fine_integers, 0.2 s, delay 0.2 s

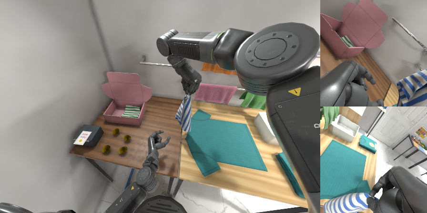R 514 -59 1132, 0 0 -100, -33 -94 0, 0, tips 16 40 122, 16 55 123, 7 45 63, -10 43 56, -22 42 51. L 412 34 915, 76 -63 -16, -64 -77 2, 21, tips 15 -22 124, 15 -72 126, 6 -44 74, -10 -40 66, -21 -40 59. Base. Head 8 42. Camera 80 12 1435, 72 10 -68, 14 -99 0
51398,-5901,113236,-30933,5324,-67,0,1569,3987,12196,1650,5479,12321,668,4509,6277,-1043,4277,5620,-2197,4213,5112,41214,3403,91458,19860,-6961,16720,2139,1509,-2161,12409,1505,-7216,12555,647,-4383,7427,-1006,-4010,6596,-2132,-3958,5910,0,0,0,1403,7354

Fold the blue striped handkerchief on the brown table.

51410,-5886,113235,-30933,5324,-66,0,1574,4152,12131,1646,5257,12256,664,4516,6278,-1064,4290,5630,-2150,4155,5185,41534,2702,91320,18074,-5841,15635,1207,1511,-2673,12359,1522,-6604,12405,652,-4378,7338,-1011,-4004,6558,-2081,-3963,5842,9,0,-1,1406,7355
